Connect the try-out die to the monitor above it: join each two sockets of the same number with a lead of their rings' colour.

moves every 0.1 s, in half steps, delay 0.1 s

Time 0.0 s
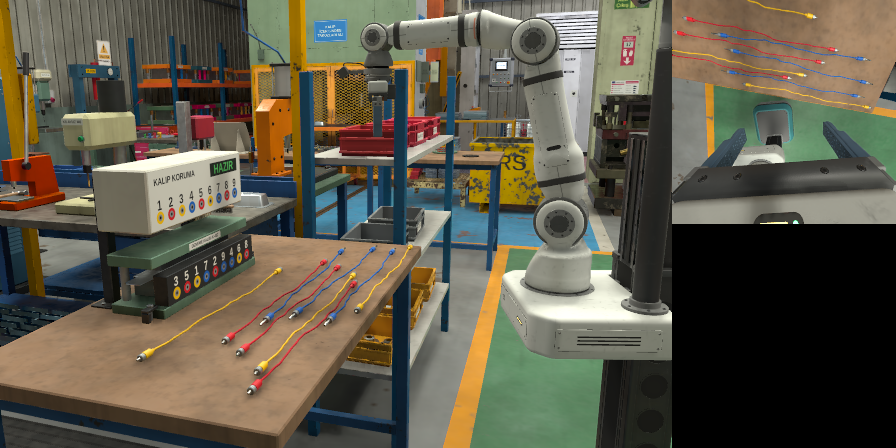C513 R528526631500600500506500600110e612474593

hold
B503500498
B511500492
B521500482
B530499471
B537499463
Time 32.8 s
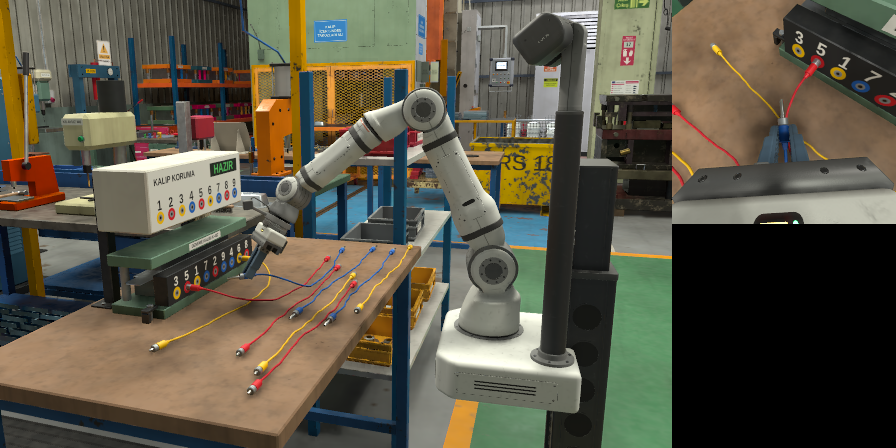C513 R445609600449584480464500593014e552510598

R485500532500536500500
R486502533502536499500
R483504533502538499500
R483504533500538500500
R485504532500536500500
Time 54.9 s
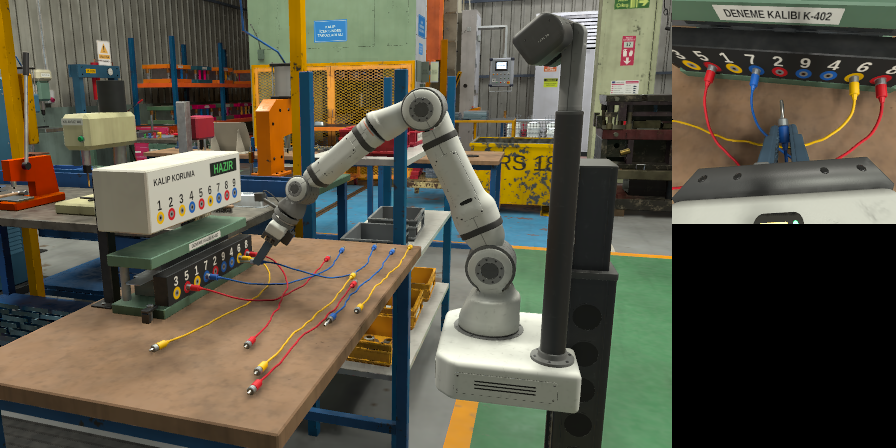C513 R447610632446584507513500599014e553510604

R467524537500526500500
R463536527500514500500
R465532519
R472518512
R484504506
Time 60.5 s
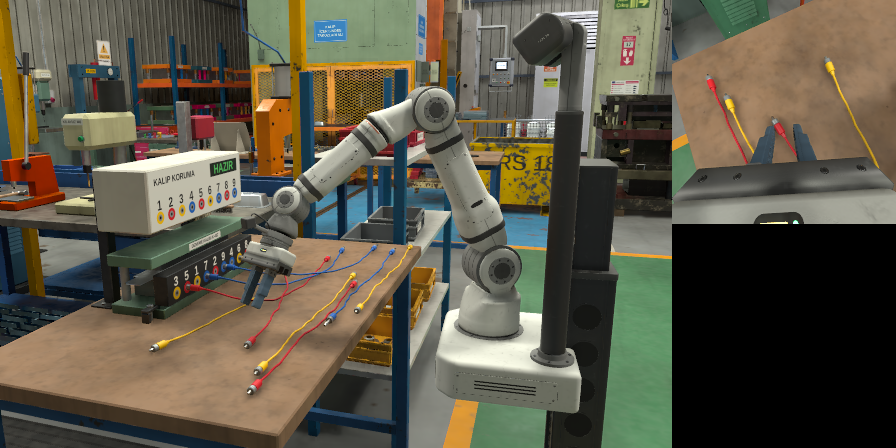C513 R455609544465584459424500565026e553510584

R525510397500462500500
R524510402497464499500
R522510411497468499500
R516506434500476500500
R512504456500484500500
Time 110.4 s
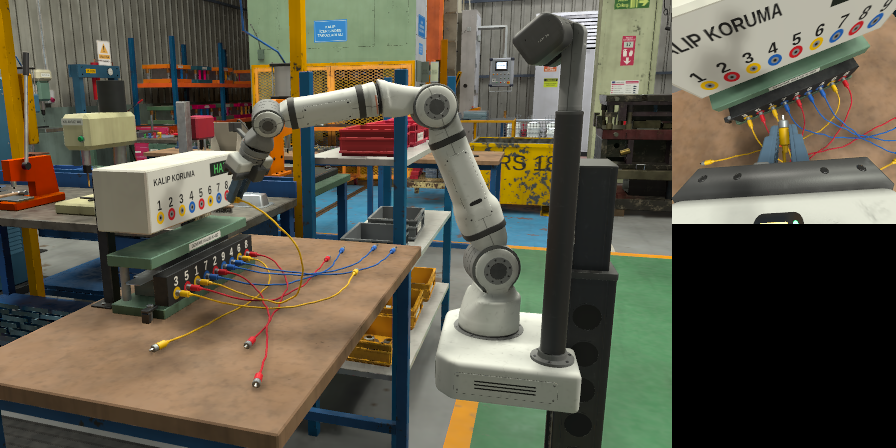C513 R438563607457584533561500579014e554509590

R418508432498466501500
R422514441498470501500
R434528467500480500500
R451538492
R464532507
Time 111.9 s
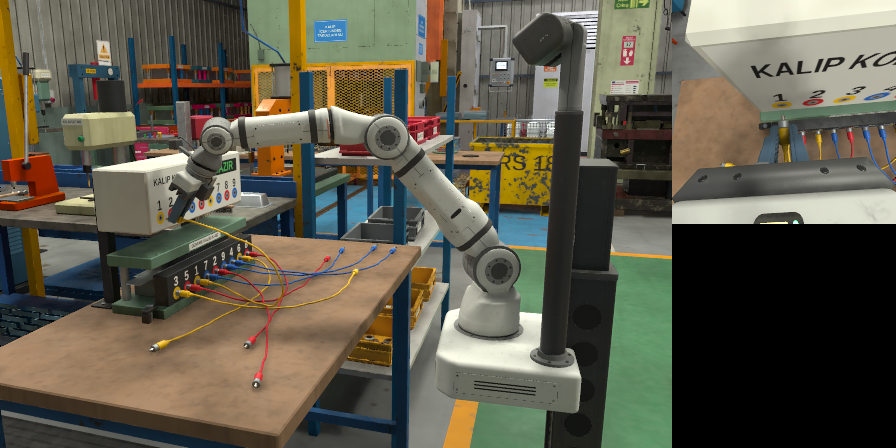C513 R405571592448584518533500594014e528525587

R480500506
R482500505
R480500506
R477502508
R477502508
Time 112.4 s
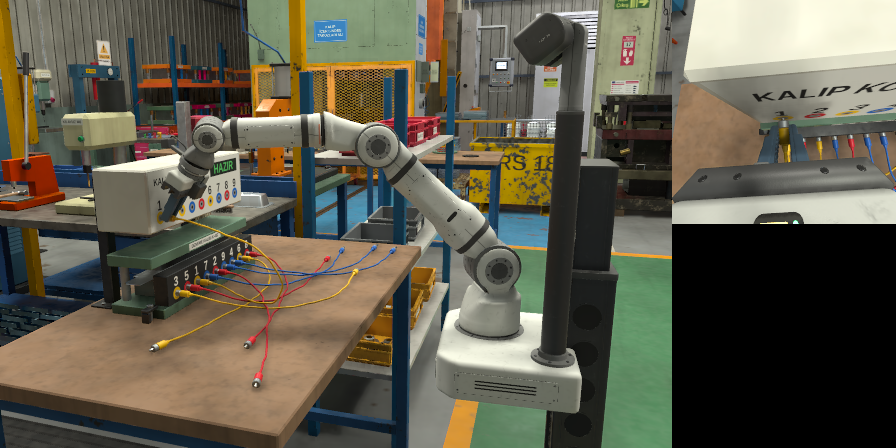C513 R400571594449584517532500595014e522530588

hold
hold
R486502504
R494502502
R498502501
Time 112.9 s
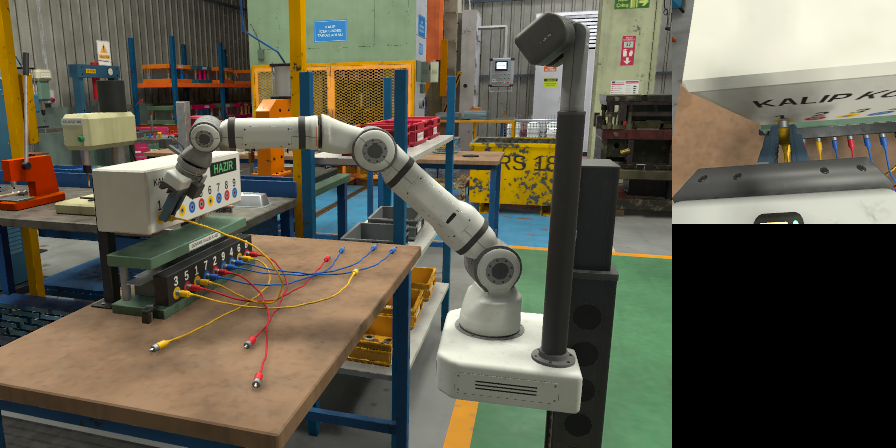C513 R400571594450585517532500595014e521531588

R500502500
hold
hold
R500502500500500500512
hold
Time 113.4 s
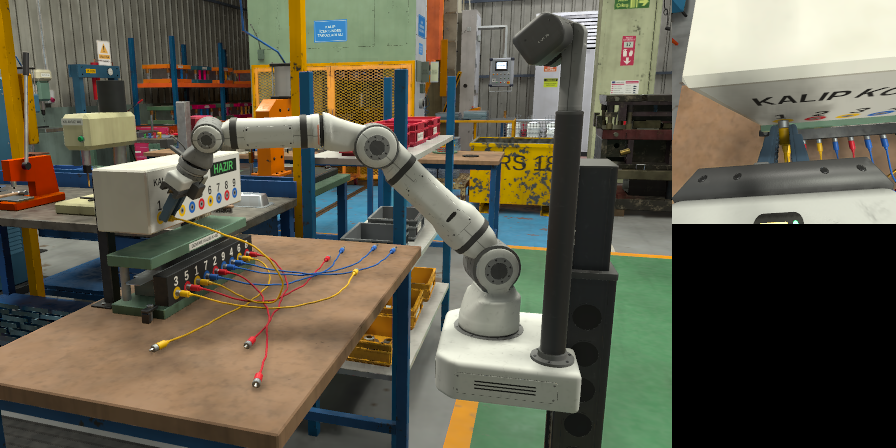C513 R400571594448584517532500595014e523530588

hold
hold
R504494499
R514482496
R526466492
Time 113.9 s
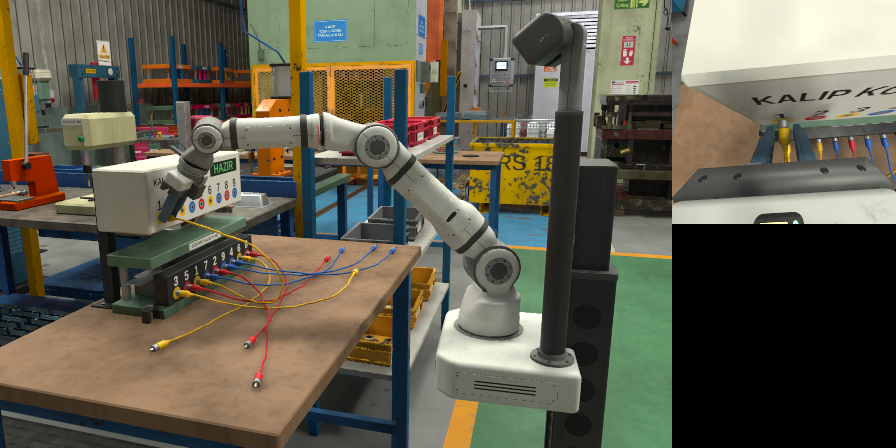C513 R400571594448584517532500595026e523529588

R541452497500504500500
R556450508500506500500
R569466535500514500500
R578484563500522500500
R581496578499524498500
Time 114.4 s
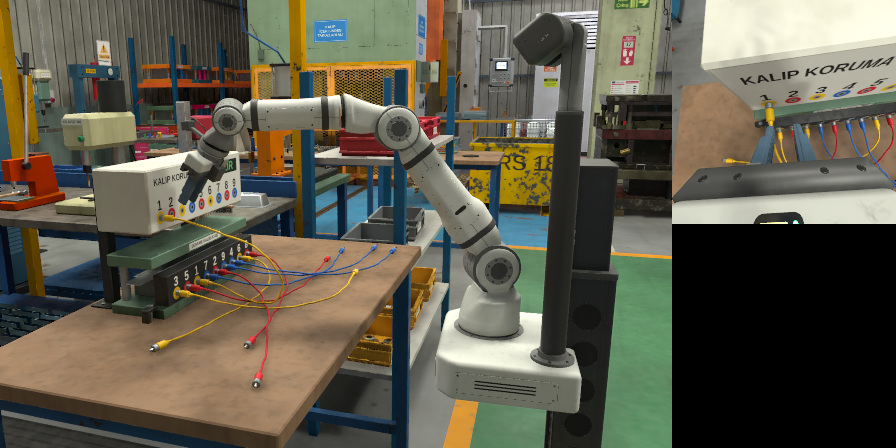C513 R414561598449584521539500592026e535520589

R582498580499524498500
R583500581502526499500
R582500580502526499500
R584500579500526500500
R584498579500526500500
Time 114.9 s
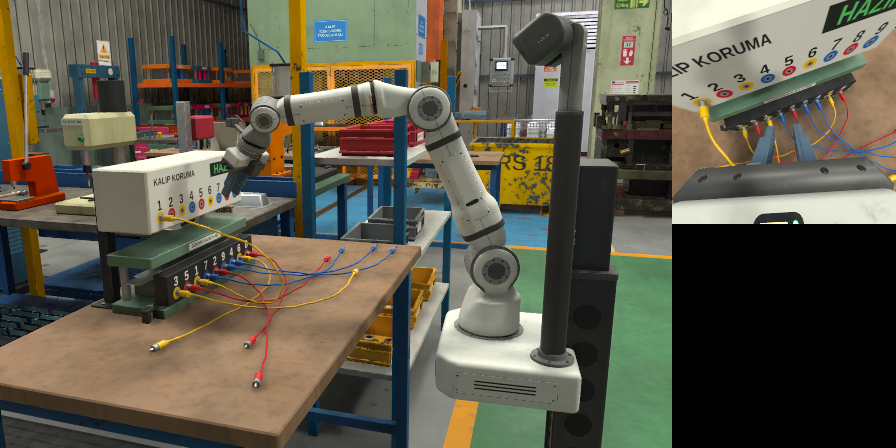C513 R437561619456584532559500581026e553509594

R582498580500526500500
R582500580501526497500
R582500580501526497500
R584498579500524500500
R584498579500524500500
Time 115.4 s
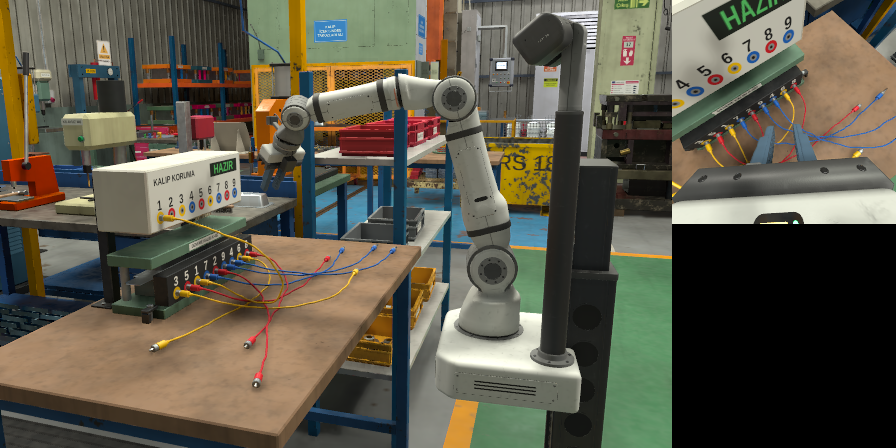C513 R457561639464584541575500566026e569504596

R584500579502526499500
R581506578501526497500
R581512578499526498500
R583520577500528500500
R582528575502528499500
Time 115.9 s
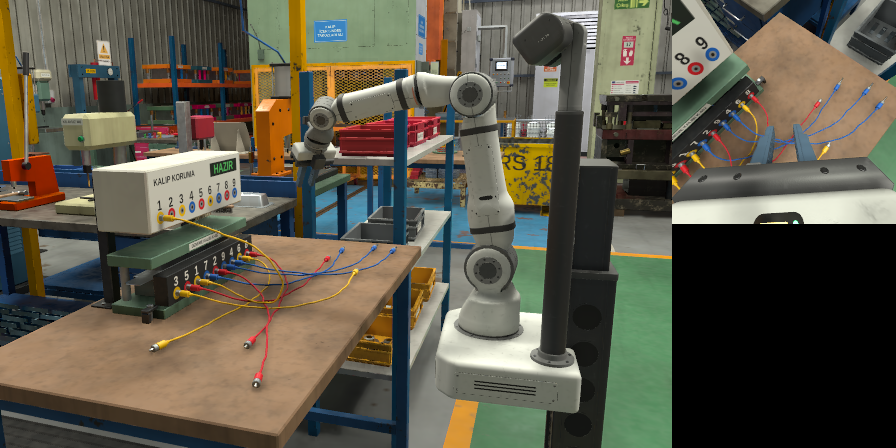C513 R481563662475584548589501545026e580502597

R578538573502526499500
R576546570500526500500
R573554566500526500500
R572558565502526499500
R571562566502526499500
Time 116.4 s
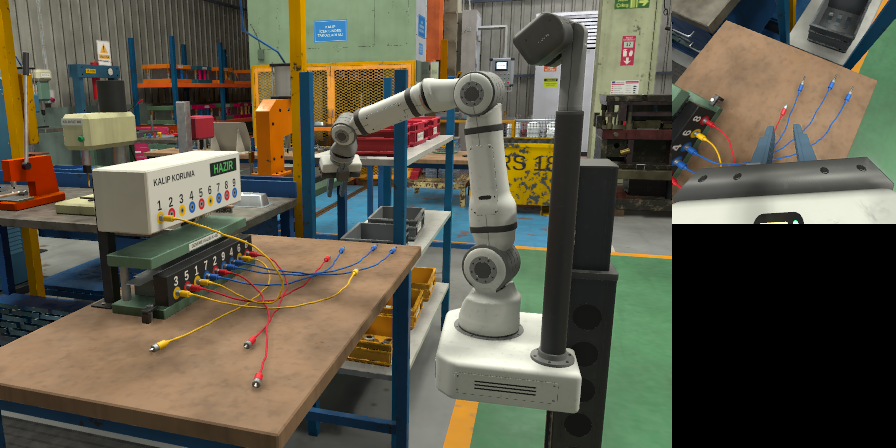C513 R502575681488584553598501522026e583502598

R569560564500526500500
R569560564500524500500
R571562563502524499500
R571562563501526497500
R571560563499526498500
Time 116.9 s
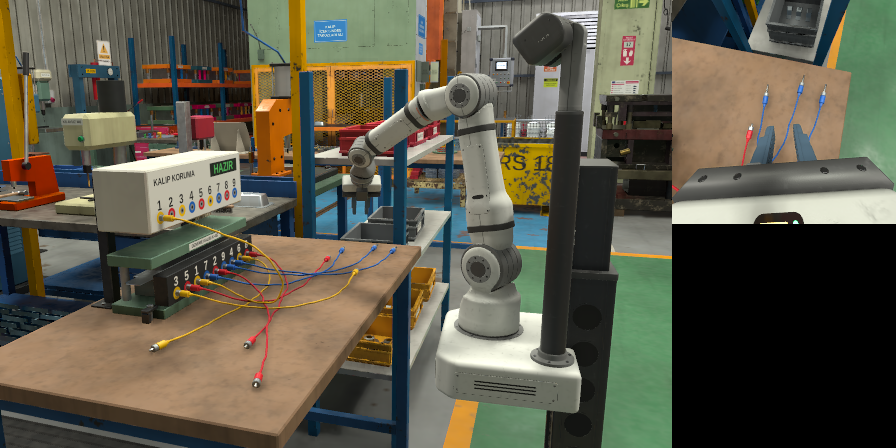C513 R521591698501584555600500499026e580503604

R569560564500526500500
R570560561500524500500
R566558559502524499500
R561554555502522499500
R548540543502518499500
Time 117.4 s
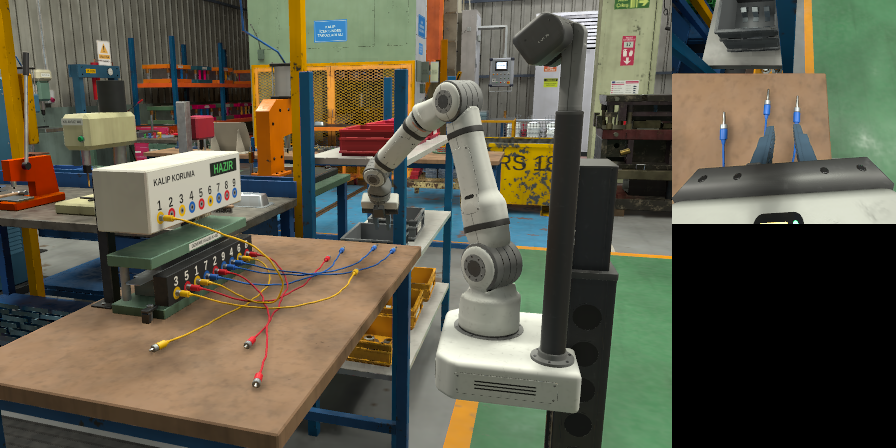C513 R540608715513584553597500476026e575506618

R532526527500512500500
R516512513
hold
hold
hold
R500500500
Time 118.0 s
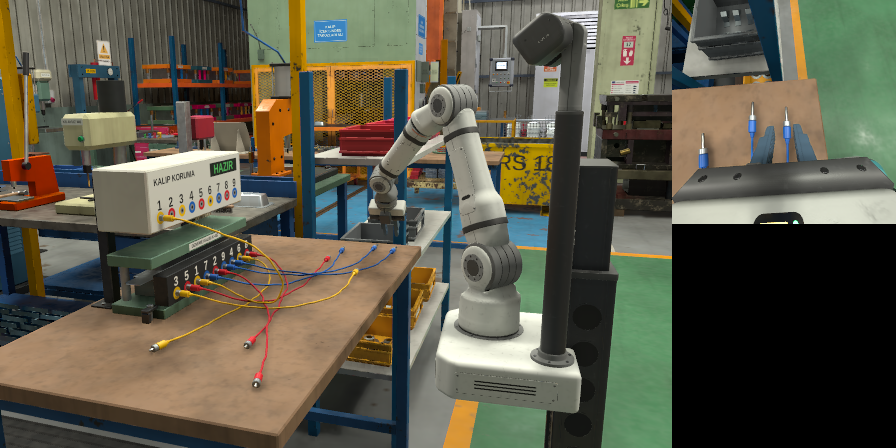C513 R546612720517584551595500469026e573509625

R500502500
R502514503500502500500
R506528506500504500500
R507542507500506500500
R507548507
R503546505500504500500
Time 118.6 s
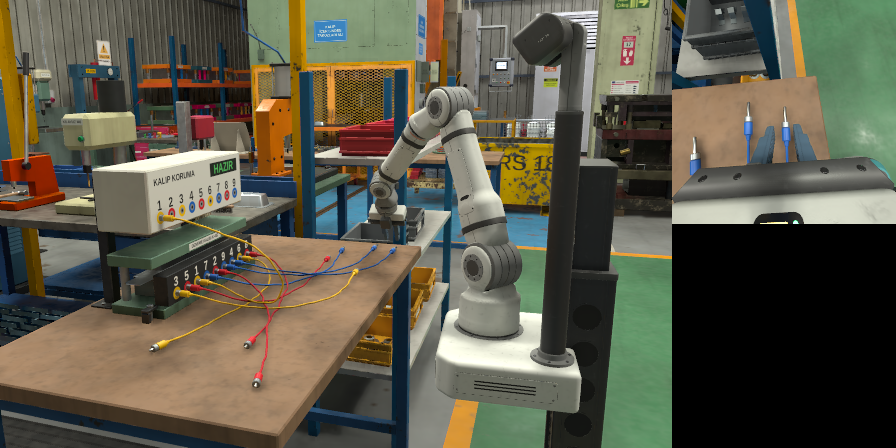C513 R546617721518584551594500467026e572510628

R502536503
R500526500
R502522499
R500512500
hold
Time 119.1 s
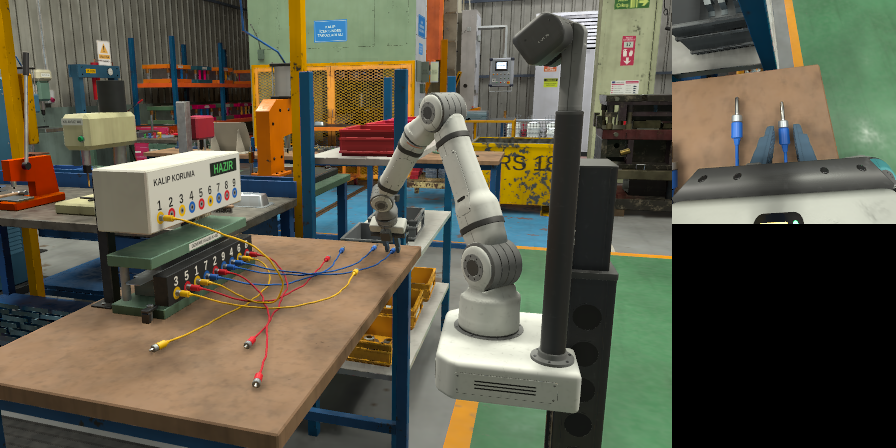C513 R547627722519584551594500465026e569513634

R500504500500500500474
hold
hold
hold
hold
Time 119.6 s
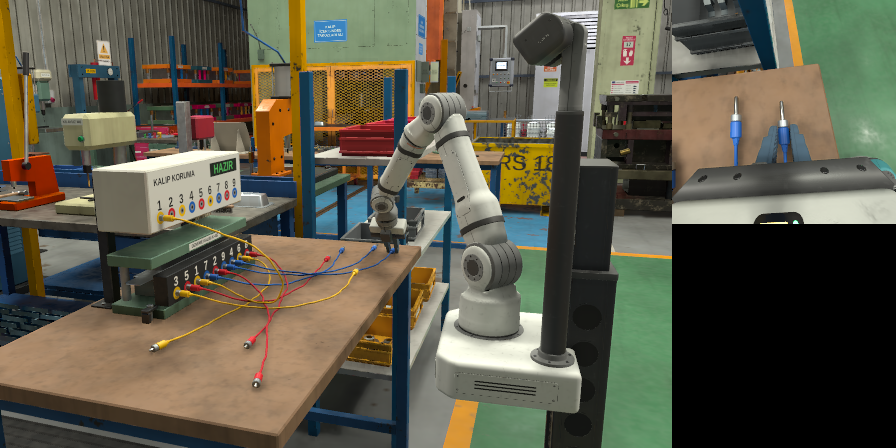C513 R547627721519584551594500465015e569513634

hold
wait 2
R496484501
R492462498
R483440489500496500500
R471428478500490500500
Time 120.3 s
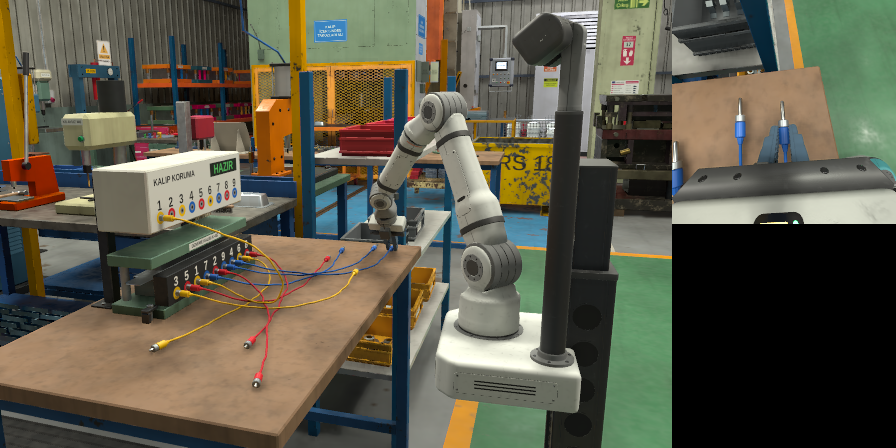C513 R546624721519584551594500465014e569512632

R455426465500482500500
R442430452500476500500
R434432445500472500500
R432432445500470500500
R433434446498470501500
